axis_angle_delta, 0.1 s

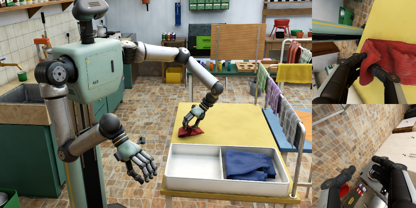R 580 -263 222, 66 0 -75, 75 0 66, 40, tips 0 -30 145, 23 28 147, 0 28 147, -23 28 147. L 327 455 53, -45 -51 -73, 47 56 -68, 9, tips 0 17 145, 23 -2 148, 0 -10 148, -23 -5 147. Base. Camera 1162 -954 869, -56 74 -37, 81 59 -4

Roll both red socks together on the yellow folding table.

right position: -0.2 0.0 0.1; rotation: 0.63 -0.78 0.02 0.1; gripper: 4.0; thumb: 0.0 0.0 0.0; index: 0.0 0.0 0.0; middle: 0.0 0.0 0.0; ring: 0.0 0.0 0.0
left position: -0.2 0.3 -0.1; rotation: 0.74 -0.66 0.07 6.3; gripper: 0.0; thumb: 0.0 -1.2 -0.5; index: 0.0 0.6 -0.3; middle: 0.0 1.0 -0.4; ring: 0.0 0.6 -0.2
base: 0.0 0.0 0.0
